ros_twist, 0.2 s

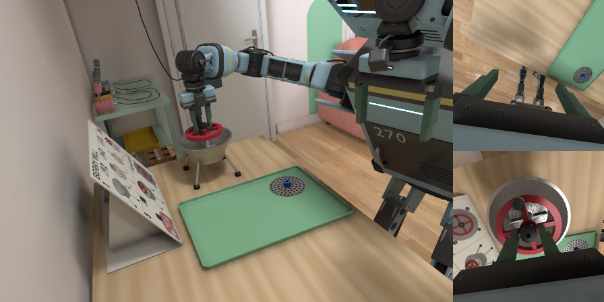R 474 -490 1045, -1 0 -100, -97 23 1, 39. L 414 124 1185, 0 0 -100, 0 -100 0, 110. Base. Camera 933 425 1442, -45 -77 -45, -82 56 -14

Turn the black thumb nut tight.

right_twist: {linear: {x: 0.000, y: 0.000, z: 0.000}, angular: {x: 0.00, y: -0.02, z: 2.13}}
right_gripper: {position: 0.039}
left_twist: {linear: {x: 0.000, y: 0.000, z: 0.000}, angular: {x: 0.00, y: 0.00, z: 0.00}}
left_gripper: {position: 0.110}
cmd_vel: {linear: {x: 0.000, y: 0.000}, angular: {z: 0.00}}
